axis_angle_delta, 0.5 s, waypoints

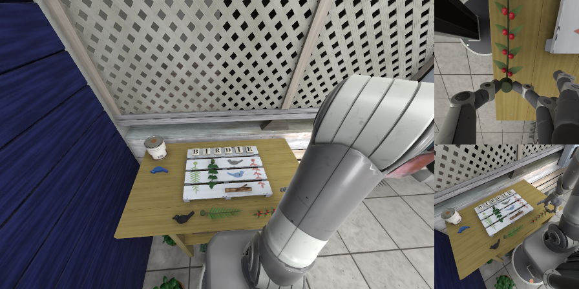R 269 -245 88, 0 0 -100, 100 -4 0, 20, tips 0 -23 176, 30 101 173, 0 20 178, -30 108 170. Base. Camera 21 152 810, 70 -4 -71, -6 -100 0

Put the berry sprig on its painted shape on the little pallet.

position: 2.0 0.7 1.4; rotation: 0.01 0.03 1.00 5.5; gripper: 0.6; thumb: 0.0 0.6 -0.2; index: 0.0 -0.1 0.1; middle: 0.0 -0.7 -0.2; ring: 0.0 -0.7 0.3
